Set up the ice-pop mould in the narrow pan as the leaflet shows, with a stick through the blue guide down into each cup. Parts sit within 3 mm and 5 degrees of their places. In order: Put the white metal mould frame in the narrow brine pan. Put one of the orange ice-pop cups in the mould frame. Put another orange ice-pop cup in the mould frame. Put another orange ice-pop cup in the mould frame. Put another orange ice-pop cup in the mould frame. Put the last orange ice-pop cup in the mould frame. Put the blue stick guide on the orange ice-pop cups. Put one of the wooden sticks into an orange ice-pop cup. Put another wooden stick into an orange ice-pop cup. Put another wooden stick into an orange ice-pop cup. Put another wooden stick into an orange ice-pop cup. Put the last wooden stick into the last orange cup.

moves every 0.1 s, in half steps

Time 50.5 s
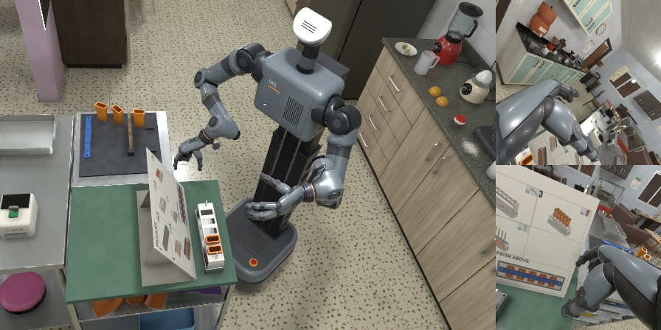C548 R499831534502596474400502501053t517499624i528593625m506544575r487540567e508801634 L550747446408516536534486593096t517513622i529394623m506393625r482393621e633808499

R438500595501506501500e504436608
R437500594e509426601
R436500592500504500500e515420595
R436498589500506500500e519416586
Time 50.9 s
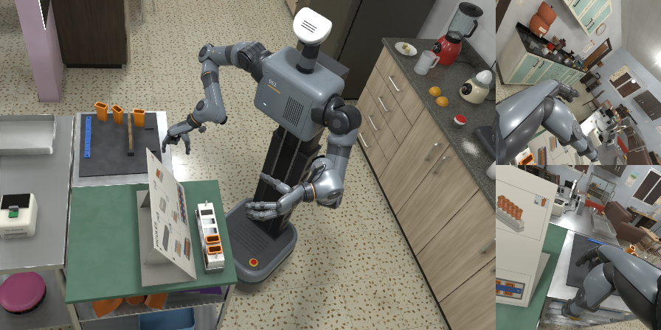C548 R483831557501596474400503505053t517499624i528593625m506544575r487540567e510785657 L550747446408516536534486593096t517513622i529394623m506393625r482393621e633808499

R436498589
R434498591501504501500
R434498591501506501500
R434498591
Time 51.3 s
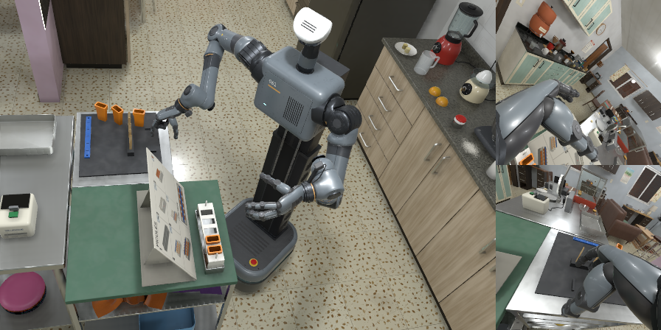C548 R469831577500597474400503508053t517499624i528593625m506544575r487540567e518768672 L550747446408516536534486593096t517513622i529394623m506393625r482393621e633808499

R434498591500504503500e548454537
R434500591500506503500e543458531
R434500591501506501500e540474523
R434498591501506501500e547502516
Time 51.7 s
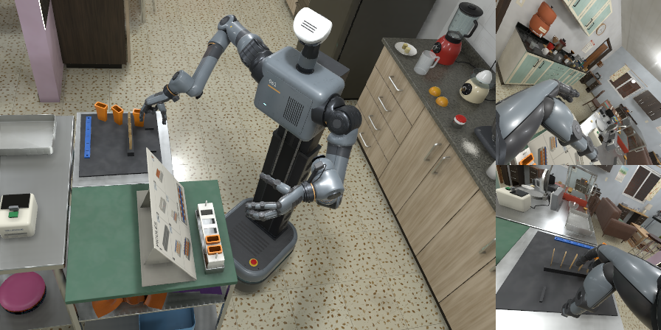C548 R454830597499597474401502512053t517499624i528593625m506544575r487540567e527760679 L550747446408516536534486593096t517513622i529394623m506393625r482393621e633808499

R434498591500506500500e553532508
R436498589500506500500e548548499
R437498585e536546494
R449508569501504501500e516528494
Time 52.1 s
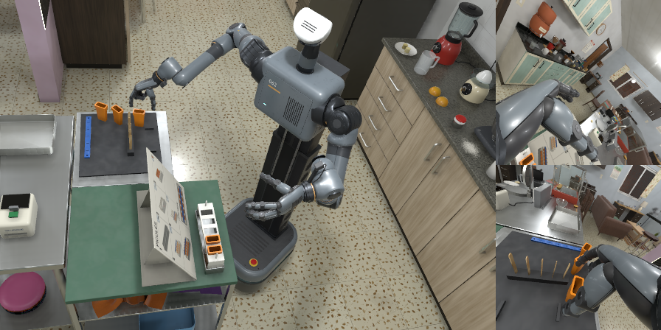C548 R441830616498596474401502515053t517499624i528593625m506544575r487540567e537767679 L550747446408516536534486593096t517513622i529394623m506393625r482393621e633808499

R467524541
R482524519
R494512505
hold
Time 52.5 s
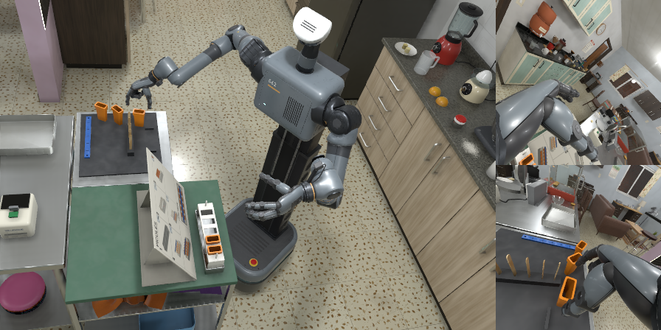C548 R437834620497597474401502516053t517499624i528593625m506544575r487540567e537769678 L550747446408516536534486593096t517513622i529394623m506393625r482393621e633808499

hold
hold
hold
R499520499t500501500i500499500
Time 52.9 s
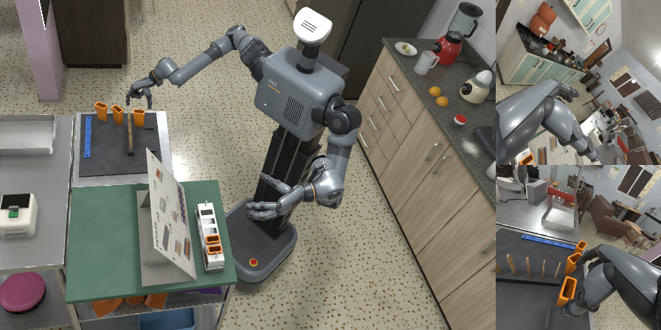C548 R437834620497597474401501516053t517499624i528593625m506544575r487540567e537769678 L550747446408516536534486593096t517513622i529394623m506393625r482393621e633808499

R497536497t500503500i499497500
R497542497
R499538499t500503500i500497500
R499522499t500503500i500497500
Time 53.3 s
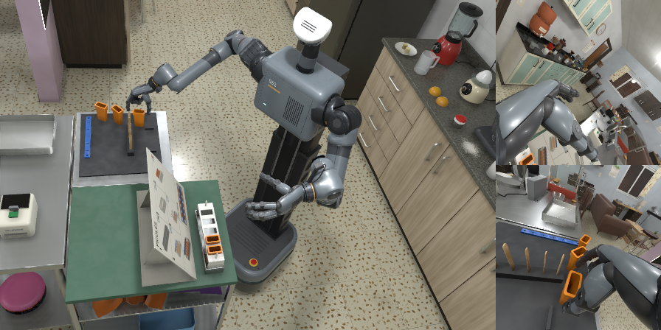C548 R437843620497597474401502516048t517502624i527590625m506544575r487540567e536774676 L550747446408516536534486593096t517513622i529394623m506393625r482393621e633808499

Ri500497500
Rt500503500i500497500
Ri500496500
Rt500503500
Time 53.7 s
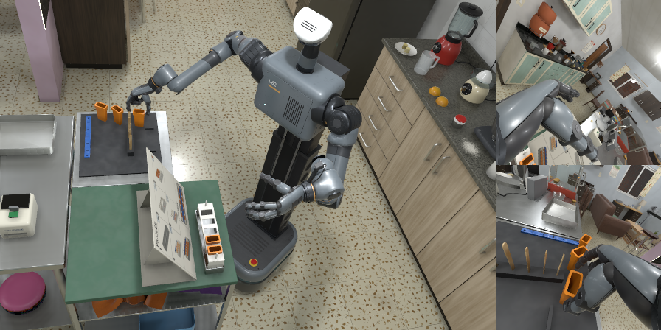C548 R437843619497597474401501516043t517505624i527586625m506544575r487540567e536775676 L550747446408516536534486593096t517513622i529394623m506393625r482393621e633808499

R500502500i500496500
Rt500502500i500496500
Rt500502500i500496500
Ri500496500
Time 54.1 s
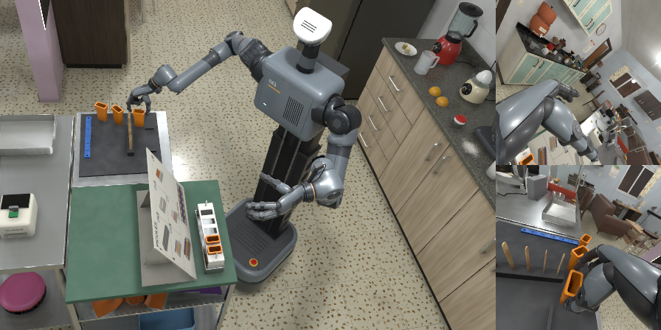C548 R437843619497597474401501516038t517507624i527581625m506544575r487540567e536775676 L550747446408516536534486593096t517513622i529394623m506393625r482393621e633808499

Rt500502500i500495500
Rt500502500i500495500
Rt500502500i500495500
Rt500502500i500494500
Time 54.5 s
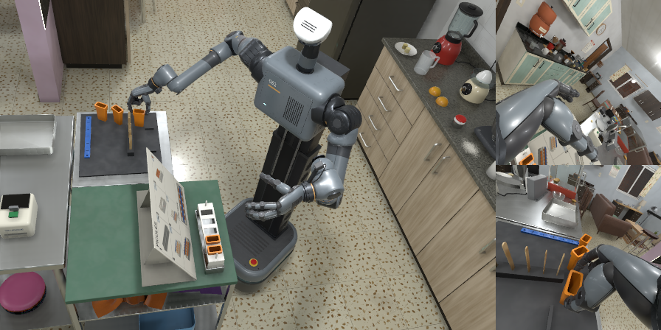C548 R437843619497597474401501516034t517509624i526576625m506544575r487540567e536775676 L550747446408516536534486593096t517513622i529394623m506393625r482393621e633808499

Rt500503500i500494500
Rt500502500i500496499
Rt500507499i499493498m500500498r500501498
Rt501512499i499489497m500500497r500500497
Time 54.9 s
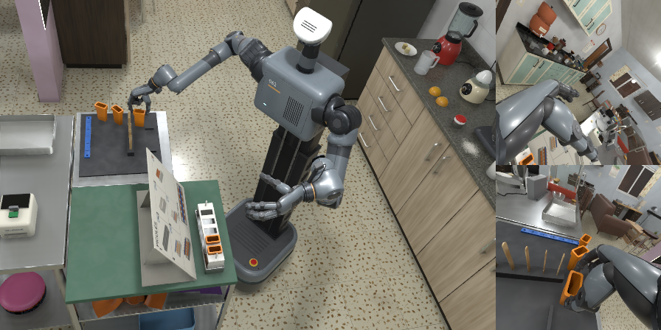C548 R437843619497597474401501516033t516509624i526573625m506544573r487540566e536775676 L550747446408516536534486593096t517513622i529394623m506393625r482393621e633808499

R503498500i499490498m500500497r500500497
Rt502514499i499488498m500500497r500500497
Rm500500497r500500497
R500500500m500500497r500500497
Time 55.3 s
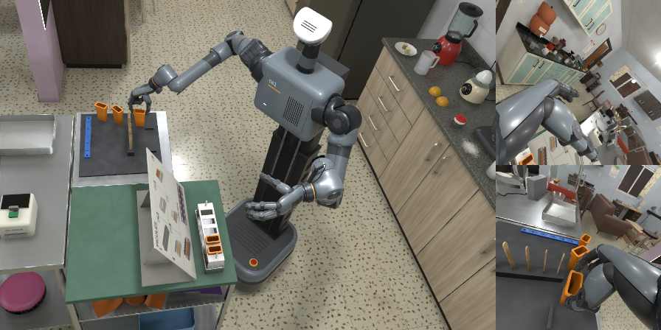C548 R437843619497597474401501516032t516510623i526573625m506544570r487540562e536775676 L550747446408516536534486593096t517513622i529394623m506393625r482393621e633808499

hold
R500488500m500500497r500500497
R501466499
R506440492e498466515
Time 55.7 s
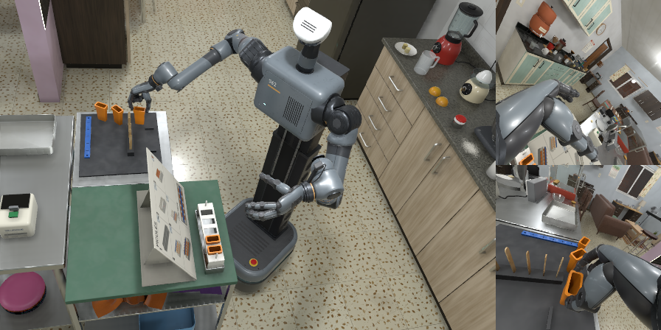C548 R437838619497597474401501516032t516510623i526573625m506544566r487540559e537774677 L550747446408516536534486593096t517513622i529394623m506393625r482393621e633808499

R512420481500498500500m500500497r500501498e501464516
R523416463e507492505
R536426442499498499500e507508499
R547444427500496500500m500501499r500502499e496508496
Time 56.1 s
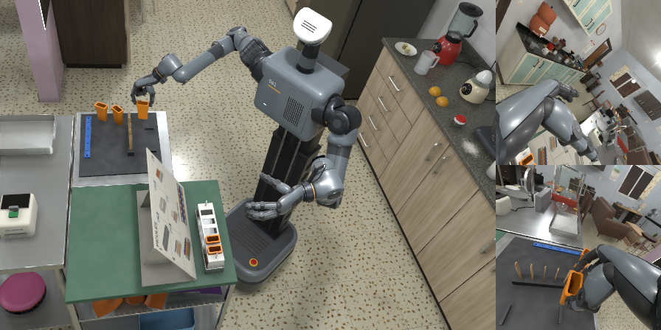C548 R443821610497596474401501514032t516511623i526573625m506544564r487541557e538771678 L550747446408516536534486593096t517513622i529394623m506393625r482393621e633808499

R551464414500496500500e483506494
R553478410500496500500e472510490
R555486409500494500500e465514486
R547490424e467512485
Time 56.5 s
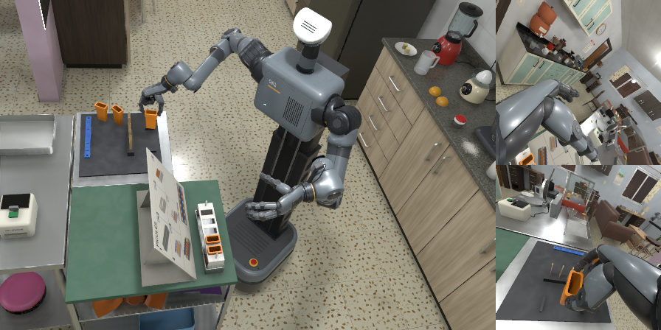C548 R455817590498596474401501511032t516510623i526573625m506545563r486543556e533773676 L550747446408516536534486593096t517513622i529394623m506393625r482393621e633809499

R530494453
R517496474
R514498479499498499500
R514498479
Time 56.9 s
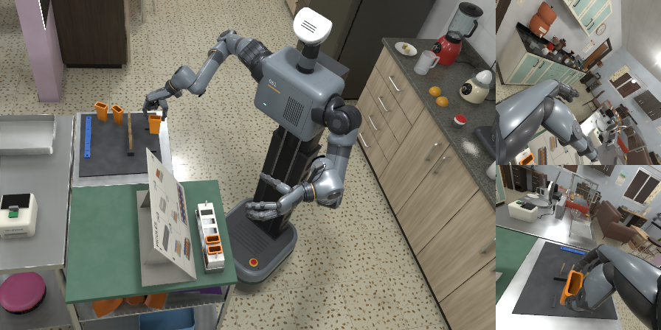C548 R459816584498596474401501510032t516511623i526573625m506545563r486543556e529774674 L550747446408516536534486593096t517513622i529394623m506393625r482393621e633808499

R512498478500498500500
R511496479e492518488
R508494485501500501500e531588457
R512498481500498500500e570656408
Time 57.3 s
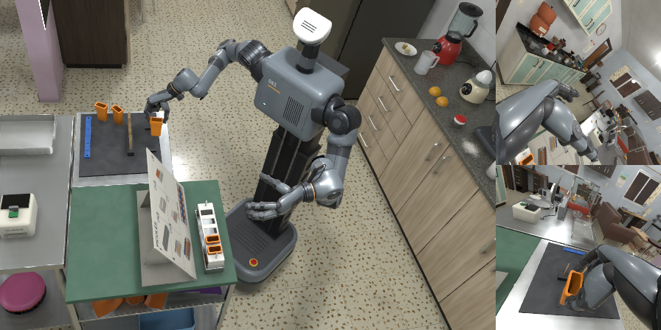C548 R461815580498597474400500510032t516511623i526573625m506545563r486543556e530783669 L550747446408516536534486593096t517513622i529394623m506393625r482393621e633808499

R526500463e580664366
R535498449500496497500e559620366
R536494442e531568398
R538492438e507538428
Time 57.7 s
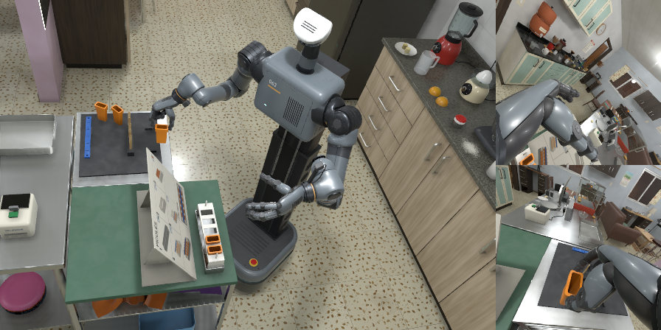C548 R468814569500596474400502508032t516511623i526573625m506545563r486543556e543809644 L551747446408516536534486593096t517513622i529394623m506393625r482393621e633808499

R545492425501496501500e487524444
R553490416e472518447
R557490409500496500500e467516441
R557488406499494499500e469514434
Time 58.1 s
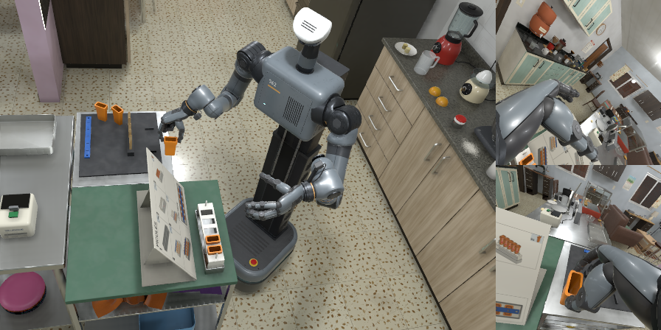C548 R478812553499597474400501505032t516511623i526573625m506545563r486543556e538814632 L550746446408516536534486593096t517513622i529394623m506393625r482393621e633808499

R557488406e473512427
R556490407501496499500
R555490409501494499500
R555488409499494499500e483502420
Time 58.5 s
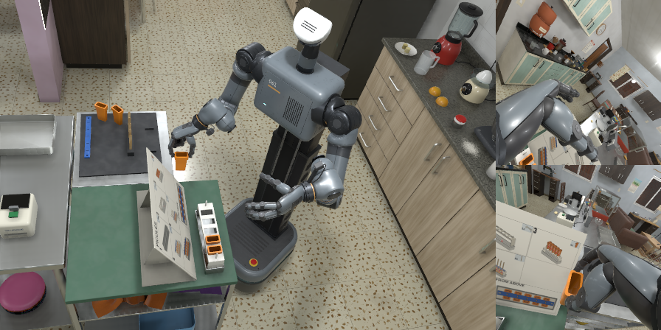C548 R492810530501597475400501501032t516511623i526573625m506545563r486543556e533816614 L550747446408516536534486593096t517513622i529394623m506393625r482393621e633808499

R557488409499494499500e478496423
R557490409e483492420
R555490409500496500500
R556488407500494500500
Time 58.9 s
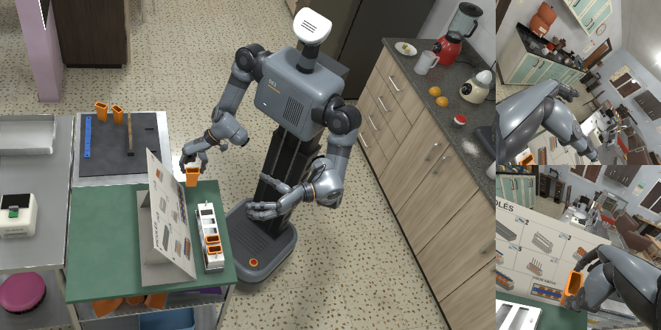C548 R502808512501597475400501498032t516511623i526573625m506545563r486543556e530815597 L550747446408516536534486593096t517513622i529394623m506393625r482393621e633808499

R557488409t504513499i499487497
R557488409499496499500
R557488409497494500500e500472424
R556494410497494500500t502513499e483466429
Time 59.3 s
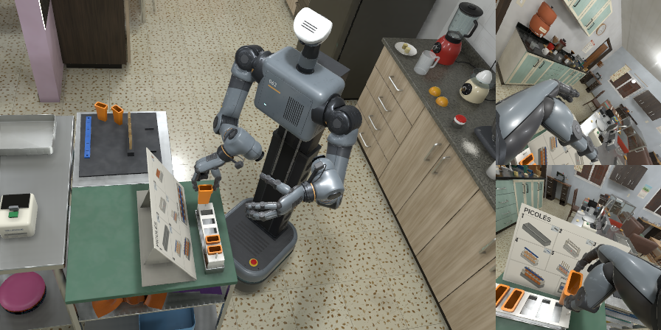C548 R515805492502597475400501495032t518510624i526573625m506545563r486543556e532810579 L551747446408516536534486593096t517513622i529394623m506393625r482393621e633808499

R553506410499496499500e476460435
R546528423500496500500e478464452
R533558442e477478478
R520572465499498499500e483494499
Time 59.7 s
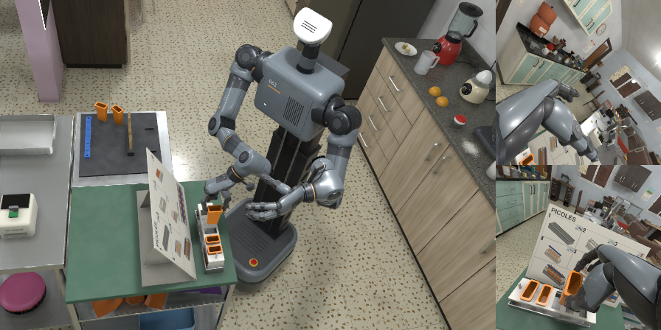C548 R525812475502597475400500492032t518510624i526573625m506545563r486543556e527803568 L550747446408516536534486593096t517513622i529394623m506393625r482393621e633808499

R506564486t501513499e494506511
R501544499e499510514
R500522503
R499506501
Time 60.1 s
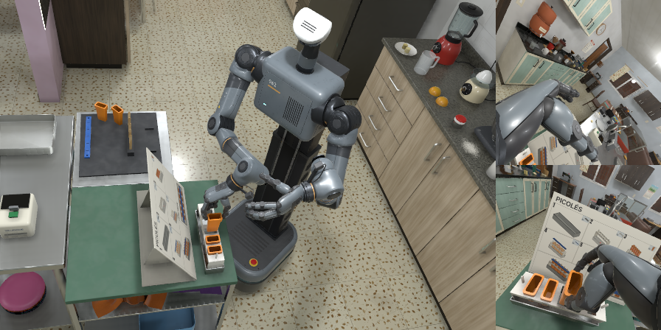C548 R527822473503597475400501492032t517510623i526573625m506545563r486543556e527804569 L550747446408516536534486593096t517513622i529394623m506393625r482393621e633808499

hold
hold
R496502498499498499500
R490508498
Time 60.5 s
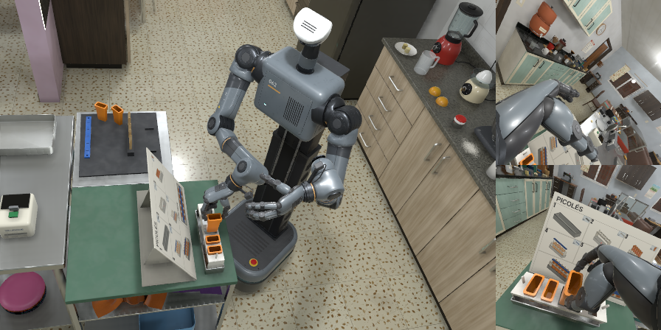C548 R526822473504597474400502491032t517510623i526573625m506545563r486543556e526804570 L550747446408516536534486593096t517513622i529394623m506393625r482393621e633808499

R492524500
R497542500
R500556500
R500560500
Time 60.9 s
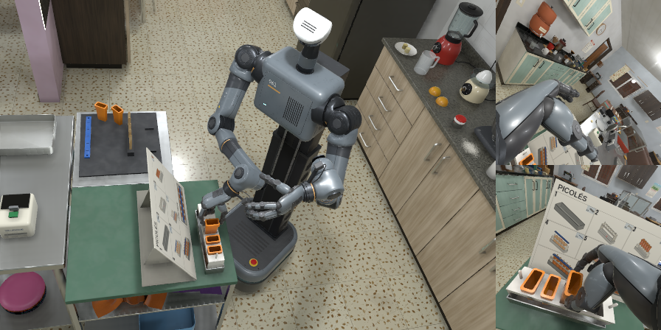C548 R525832472504597474400502491032t517510623i526573625m506545563r486543556e527805572 L550747446408516536534486593096t517513622i529394623m506393625r482393621e633808499

R500556500
R499546501
R499534501
R500522500e494500503
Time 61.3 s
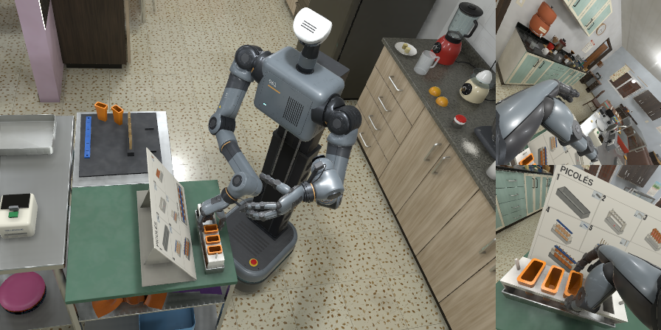C548 R525841472504597474400502491032t517510623i526573625m506545563r486543556e528807574 L550747446408516536534486593096t517513622i529394623m506393625r482393621e633808499

R501512501
R500502500
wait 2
Rt501506500i500494499
R500500500497500500500t501500500i500499500
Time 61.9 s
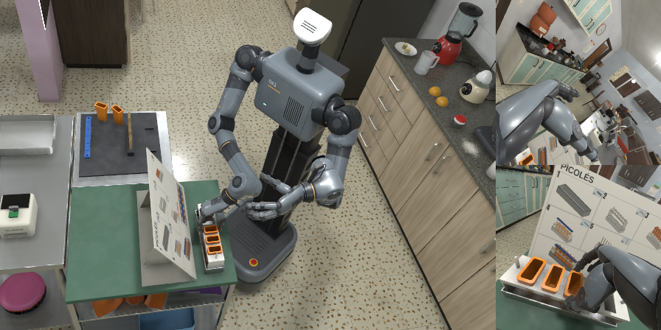C548 R525842472504596474400502491033t517510624i526573625m506545563r486543556e527807574 L550747446408516536534486593096t517513622i529394623m506393625r482393621e633808499

Rt500499500i500501500
Rt500499500i500502500
Rt500498500i500502500
Rt500497500i500502500
Rt500493500i501511500m500499504r500499504
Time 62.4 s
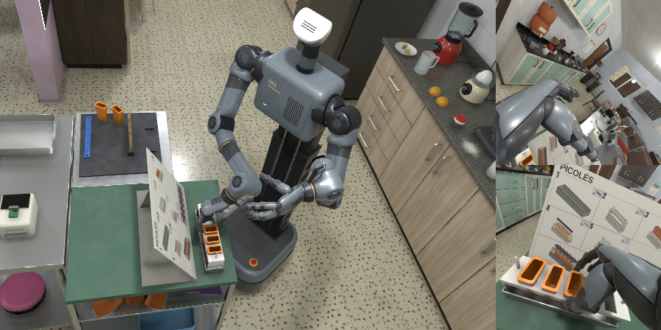C548 R525842472504596473400502491038t517506624i526576625m506545563r486543556e527807575 L550747446408516536534486593096t517513622i529394623m506393625r482393621e633808499

R500496500t500489500i502516500m500500506r500497506
R500478503t500490500i502515500m500500506r500497507
R500456506t500495500m500500506r500499505
R495436513503502500500t500501500m500500505r500500504
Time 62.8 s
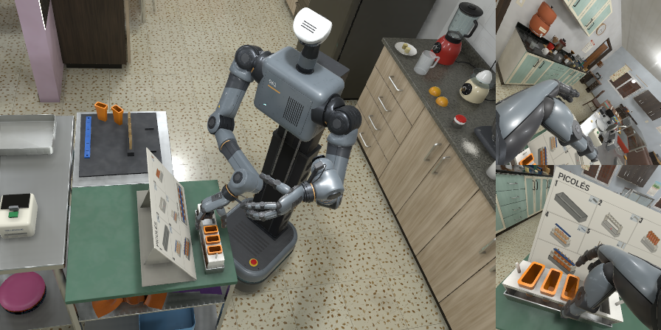C548 R525835473504596473400502491056t517496624i528593625m506544571r487540564e527807575 L550747446408516536534486593096t517513622i529394623m506393625r482393621e633808499

R491426525503504500500m500499504
R478440553503508500500r500500502
R463466578501512501500e478516550
R455486593500514500500m500500501e476520568
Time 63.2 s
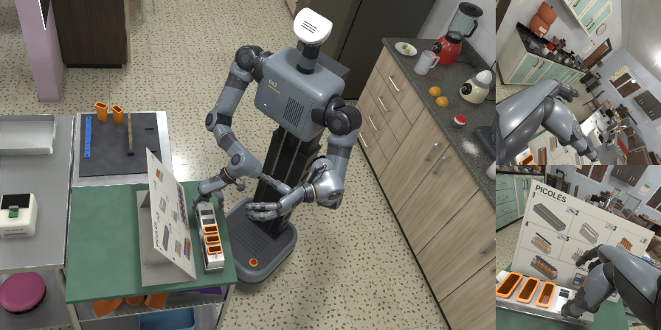C548 R519824486502596474400502497053t517498624i528593625m506543574r487540566e524808580 L551747446408516536534486593096t517513622i529394623m506393625r482393621e633808499

R452496599500514500500e481520577
R452500599503514500500e487518580
R454500597503516500500e488514582
R452500596500516500500e490508583
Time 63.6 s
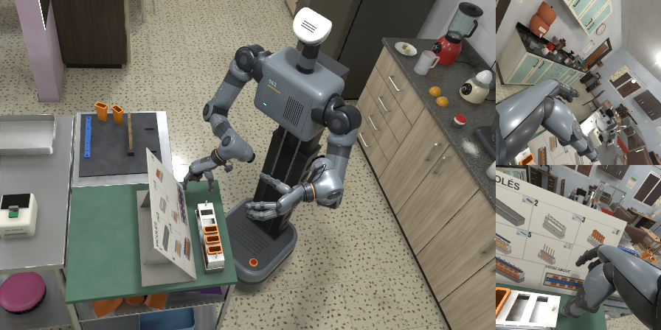C548 R509824507500596474400502508054t517498624i528593625m506544575r487540567e521812597 L550747446408516536534486593096t517513622i529394623m506393625r482393621e633808499

R450500596500516500500e492504586
R445500597501516501500e495500583
R444500595503516500500e497496582
R443500591503516500500e500490582
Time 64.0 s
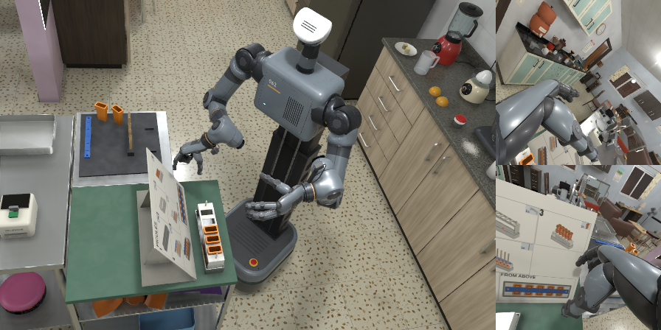C548 R497823528497596474402502520054t517498624i528593625m506544575r487540567e519812616 L550747446408516536534486593096t517513622i529394623m506393625r482393621e633808499

R440500588501514501500e503486579
R439498587501514501500e507484578
R437498585500516500500e507482572
R433498584500516500500e510478567
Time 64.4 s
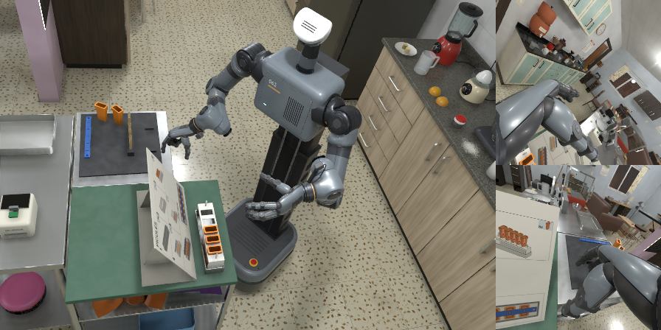C548 R483823547494596474405502531054t517498624i528593625m506544575r487540567e521809633 L550747446408516536534486593096t517513622i529394623m506393625r482393621e633808499

R429498582501516501500e513478561
R429498579501516501500e513478556
R429500579501516501500e514478550
R428498578500514500500e515480543
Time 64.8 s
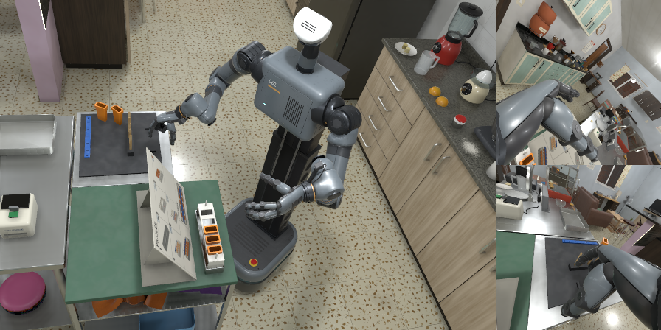C548 R467823564491597476409502541054t517498624i528593625m506544575r487540567e524804645 L550747446408516536534486593096t517513622i529394623m506393625r482393621e633808499

R428498578500514500500e513482537
R429498579501516501500e512484530
R429498579501516501500e509486524
R428496578501516501500e505486520
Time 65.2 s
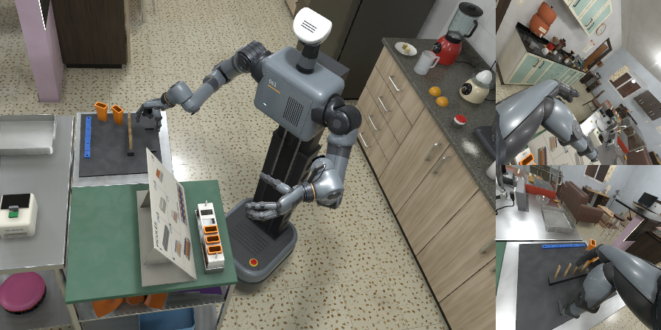C548 R454823580489597477413502550054t517498624i528593625m506544575r487540567e527800652 L550747446408516536534486593096t517513622i529394623m506393625r482393621e633808499

R428496578500516503500e501488516
R428498578500516503500e498488513
R428498578501516501500e493490510
R428498578500516500500e488490505
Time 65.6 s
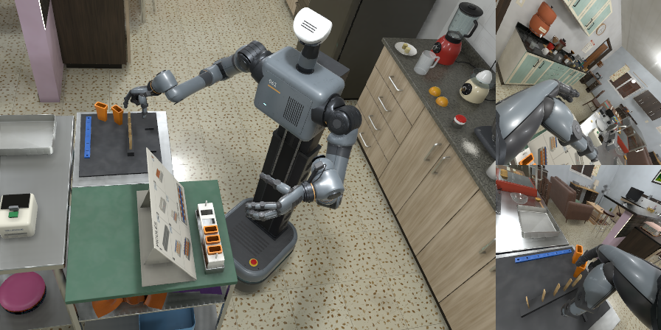C548 R436822599486597478421502561054t517498624i528593625m506544575r487540567e526798655 L550747446408516536534486593096t517513622i529394623m506393625r482393621e633808499

R428498578500514500500e484490504
R428498578501514501500e480488502
R431502575501514501500e479490501
R441522563501514501500e483494497
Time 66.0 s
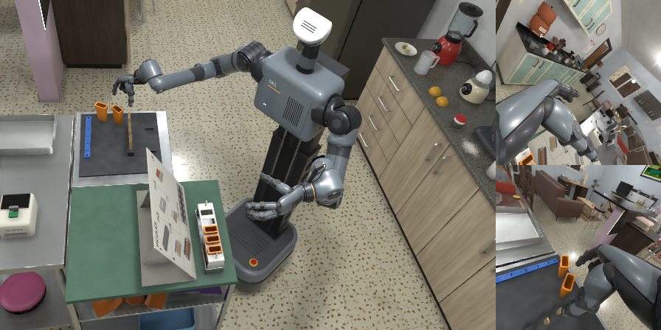C548 R422822614484597480427502568054t517498624i528593625m506544575r487540567e522795656 L550747446408516536534486593096t517513622i529394623m506393625r482393621e633808499

R456542546501510501500
R474550524500506503500
R490546507
R500528500
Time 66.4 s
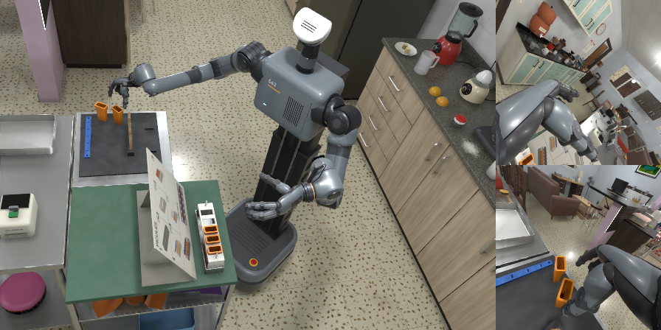C548 R415833620482597481430502572054t517498624i528593625m506544575r487540567e521796654 L550747446408516536534486593096t517513622i529394623m506393625r482393621e633808499

R501510499
hold
hold
R497520497t500503500i500498500
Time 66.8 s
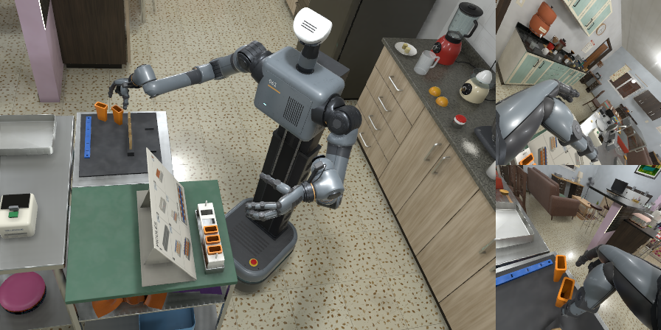C548 R415833620482596481430501572054t517498624i528593625m506544575r487540567e521797654 L550747446408516536534486593096t517513622i529394623m506393625r482393621e633808499

R496540496501500499500t500505500i500496500
R495546494
R495540494t500504500i500496500
R497526497t500504500i500496500e499500499
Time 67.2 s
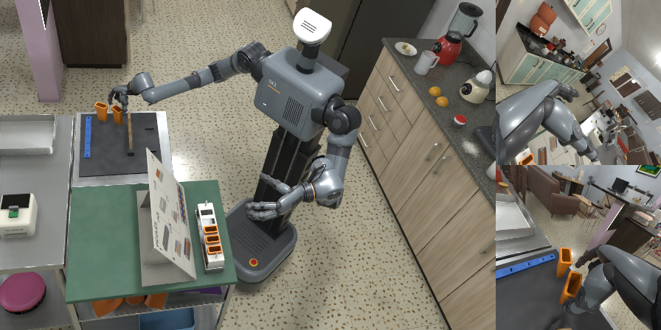C548 R414843619483597481430501572046t517504624i527589625m506544575r487540567e521799651 L550747446408516536534486593096t517513622i529394623m506393625r482393621e633808499

Rt500504500i500496500
Rt500504500i500496500
Rt500504500i500496500
Ri500496500
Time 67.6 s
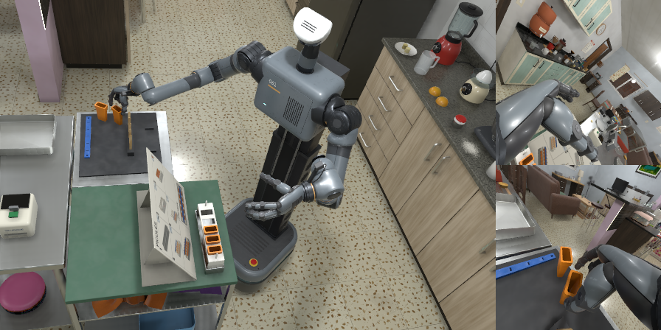C548 R414843619482597481430501572038t517509624i527584625m506544575r487540567e521798652 L550747446408516536534486593096t517513622i529394623m506393625r482393621e633808499

Rt500503500i500496500
Ri500495500
Rt500503500i500495500
Rt500503500i500495500
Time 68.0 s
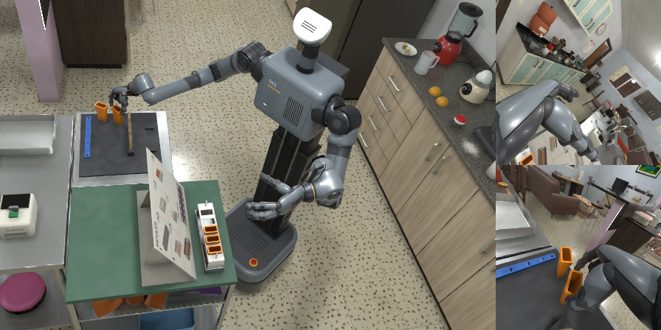C548 R414843619482597481430501572033t517511624i526578625m506544575r487540567e521798652 L550747446408516536534486593096t517513622i529394623m506393625r482393621e633808499

Rt500503500i500495500
Rt499500500i500498500
Rt500505500i500494499m500500499r500500499
Rt500510499i499490498m500500497r500500497
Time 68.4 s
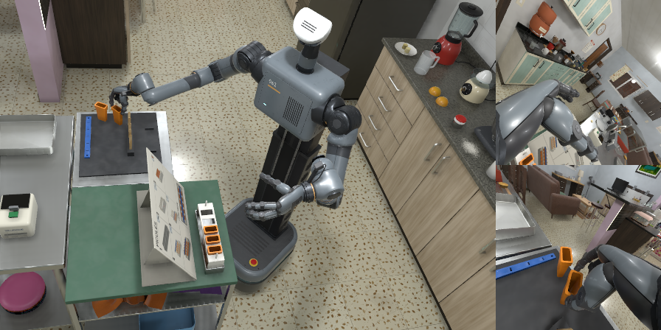C548 R414843619482597481430501572032t516511624i526576625m506544574r487540566e521798652 L550747446408516536534486593096t517513622i529394623m506393625r482393621e633808499

Rt501512499i499489498
R500496500t502514499i499488498m500500497r500500497
R500478500m500500497r500500497
R500454500m500500497r500500497
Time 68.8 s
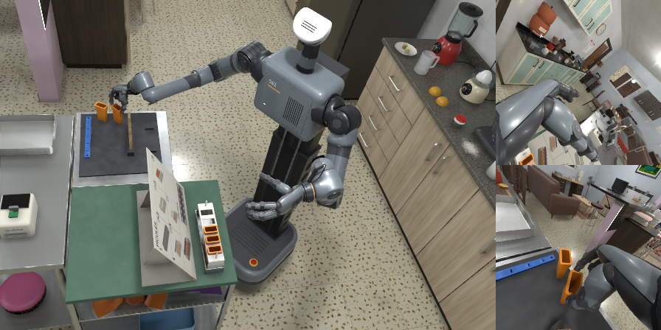C548 R414840619482597481430501572030t516513624i526575625m506544570r487540562e521798652 L550747446408516536534486593096t517513622i529394623m506393625r482393621e633808499

R501428499m500500497r500500497
R501406499
R501394499499498499500m500500497r500501497e478476515
R506392497e475472515
